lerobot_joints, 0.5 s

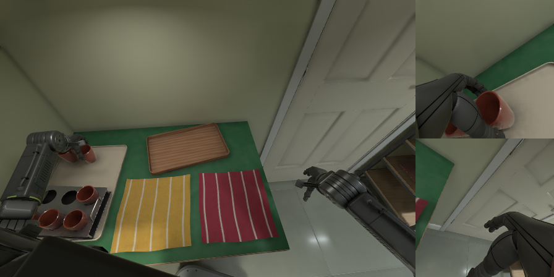R joints 22 51 -44 116 20 -72 60, 480 -238 107, 0 0 -100, 99 -14 0, 81, tips 13 -11 103, 20 89 104, 5 90 105, -9 33 56, -18 33 50. L joints -1 45 22 73 37 -54 8, 433 629 75, 0 0 -100, -83 -55 0, 69, tips 13 2 105, 20 -80 105, 6 -80 105, -9 -34 56, -18 -33 50. Torso joints 818. Base. Head 14 50. Camera 128 20 684, 62 16 -76, 25 -97 0
{"right_j1.pos": 21.6, "right_j2.pos": 51.2, "right_j3.pos": -44.3, "right_j4.pos": 115.9, "right_j5.pos": 19.5, "right_j6.pos": -71.8, "right_j7.pos": 60.0, "right_grip.pos": 100, "right_thumb_x.pos": 12.7, "right_thumb_y.pos": -10.6, "right_thumb_z.pos": 103.2, "right_index_x.pos": 19.7, "right_index_y.pos": 89.0, "right_index_z.pos": 104.3, "right_middle_x.pos": 5.4, "right_middle_y.pos": 89.7, "right_middle_z.pos": 105.3, "right_ring_x.pos": -8.6, "right_ring_y.pos": 33.2, "right_ring_z.pos": 55.7, "right_little_x.pos": -17.6, "right_little_y.pos": 32.6, "right_little_z.pos": 50.4, "left_j1.pos": -1.2, "left_j2.pos": 44.8, "left_j3.pos": 21.8, "left_j4.pos": 72.9, "left_j5.pos": 37.2, "left_j6.pos": -54.4, "left_j7.pos": 7.6, "left_grip.pos": 86, "left_thumb_x.pos": 12.7, "left_thumb_y.pos": 1.7, "left_thumb_z.pos": 104.7, "left_index_x.pos": 19.6, "left_index_y.pos": -80.2, "left_index_z.pos": 105.4, "left_middle_x.pos": 5.6, "left_middle_y.pos": -80.0, "left_middle_z.pos": 105.4, "left_ring_x.pos": -8.6, "left_ring_y.pos": -33.5, "left_ring_z.pos": 55.8, "left_little_x.pos": -17.7, "left_little_y.pos": -33.1, "left_little_z.pos": 49.6, "t1.pos": 818.1, "forward.pos": 0.0, "left.pos": 0.0, "turn_left.pos": 0.0, "pan.pos": 14.4, "tilt.pos": 49.8}

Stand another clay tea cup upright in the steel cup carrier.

{"right_j1.pos": 21.6, "right_j2.pos": 51.2, "right_j3.pos": -44.3, "right_j4.pos": 115.9, "right_j5.pos": 19.5, "right_j6.pos": -71.8, "right_j7.pos": 60.0, "right_grip.pos": 100, "right_thumb_x.pos": 12.5, "right_thumb_y.pos": -10.3, "right_thumb_z.pos": 103.3, "right_index_x.pos": 19.8, "right_index_y.pos": 89.0, "right_index_z.pos": 104.3, "right_middle_x.pos": 5.5, "right_middle_y.pos": 89.7, "right_middle_z.pos": 105.3, "right_ring_x.pos": -8.7, "right_ring_y.pos": 33.3, "right_ring_z.pos": 55.6, "right_little_x.pos": -17.3, "right_little_y.pos": 32.6, "right_little_z.pos": 50.3, "left_j1.pos": -0.8, "left_j2.pos": 44.5, "left_j3.pos": 21.4, "left_j4.pos": 71.9, "left_j5.pos": 36.9, "left_j6.pos": -53.6, "left_j7.pos": 7.3, "left_grip.pos": 72, "left_thumb_x.pos": 12.7, "left_thumb_y.pos": -6.3, "left_thumb_z.pos": 104.7, "left_index_x.pos": 19.6, "left_index_y.pos": -72.1, "left_index_z.pos": 105.4, "left_middle_x.pos": 5.6, "left_middle_y.pos": -72.0, "left_middle_z.pos": 105.4, "left_ring_x.pos": -8.7, "left_ring_y.pos": -33.4, "left_ring_z.pos": 55.7, "left_little_x.pos": -17.4, "left_little_y.pos": -33.2, "left_little_z.pos": 49.2, "t1.pos": 818.1, "forward.pos": 0.1, "left.pos": 0.0, "turn_left.pos": 0.0, "pan.pos": 14.4, "tilt.pos": 49.8}
